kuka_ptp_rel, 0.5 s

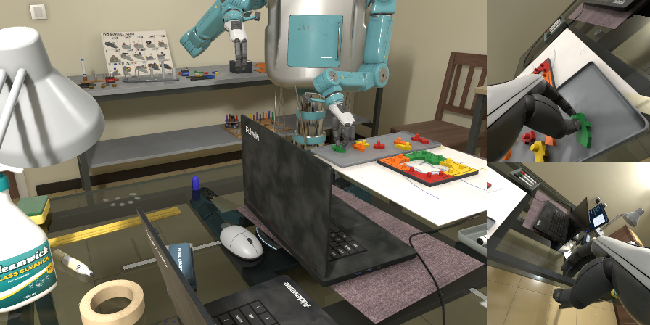R joints 36 46 -24 131 46 -94 33, 439 -230 290, 0 0 -100, 97 26 0, 31, tips 15 24 124, 24 70 125, 6 70 125. L joints 12 1 -40 93 -31 -93 80, 412 109 30, 0 0 -100, -73 -68 0, 1, tips 15 -35 125, 16 -58 126, 6 -43 73. Torso joints 363. Base. Camera 1711 6 469, -91 -16 -37, -17 99 -1

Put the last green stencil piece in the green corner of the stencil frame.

R: GRIP(31.9)
L: PTP_REL {A1 0.14, A2 0.09, A3 0.22, A4 2.86, A5 0.10, A6 -2.24, A7 -1.89}
L: GRIP(0.0)
